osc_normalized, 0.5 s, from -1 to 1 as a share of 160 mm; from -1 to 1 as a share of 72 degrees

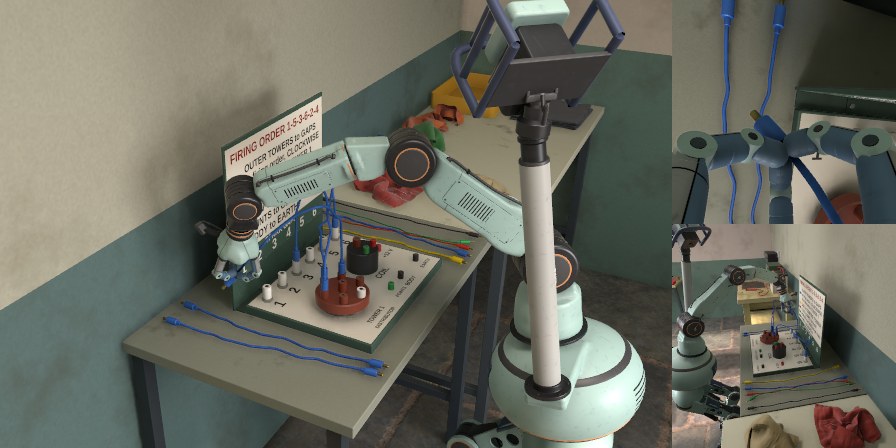R 596 246 146, 29 -21 -93, -36 -93 10, 2, tips 0 -6 128, 10 3 133, -10 3 133. Base. Camera -289 1432 1048, 41 -78 -47, -88 -47 0

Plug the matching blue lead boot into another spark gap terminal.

[-0.107, -0.486, 0.172, -0.340, 0.158, 0.273, 1.00, 0.000, 0.000, 0.000, 0.000, 0.000, 0.000, 0.000, 0.000, 0.000, 0.000, 0.000, 0.000]
